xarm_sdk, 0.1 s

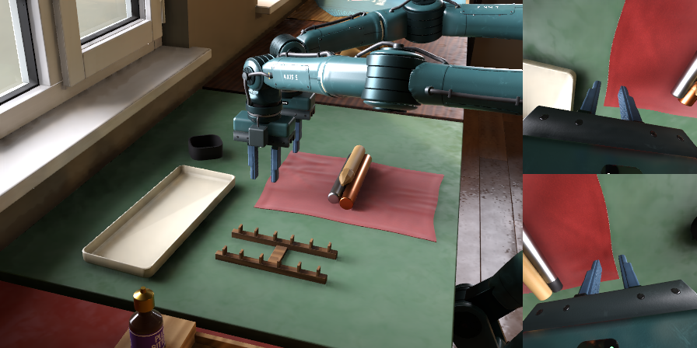R 599 -79 823, -3 0 -100, 100 -1 -3, 31. L 603 66 823, -3 0 -100, -100 2 3, 32. Base. Camera 279 1093 1380, 27 -85 -46, -95 -32 2
right.set_servo_cartesian([599.4, -79.3, 823.5, -178.2, 0.0, 89.7])
right.set_gripper_position(242)
left.set_servo_cartesian([602.8, 65.7, 823.0, 178.2, 0.0, -91.0])
left.set_gripper_position(246)
base.move(0.0, 0.0, 0.0)

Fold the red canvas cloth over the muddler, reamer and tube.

right.set_servo_cartesian([600.3, -79.3, 801.5, -178.3, 0.1, 89.7])
left.set_servo_cartesian([601.8, 64.7, 801.0, 178.3, 0.0, -91.1])
